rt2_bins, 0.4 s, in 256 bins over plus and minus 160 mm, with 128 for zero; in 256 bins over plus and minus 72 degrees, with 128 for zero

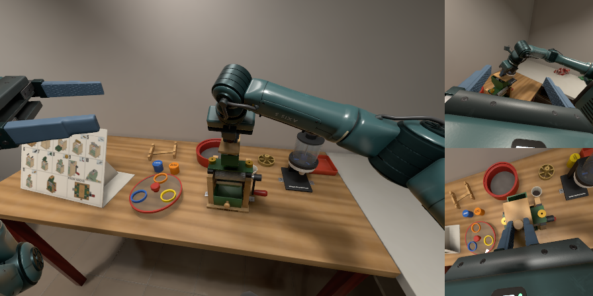R 552 47 1180, 54 4 -84, 1 -100 -5, 20. L 328 232 1353, 55 -83 -7, -83 -54 -12, 110. Base. Camera 117 12 1435, 82 11 -56, 14 -99 0

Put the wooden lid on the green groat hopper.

0 148 127 122 136 133 127 254 128 128 128 128 128 128 0 128 128 128
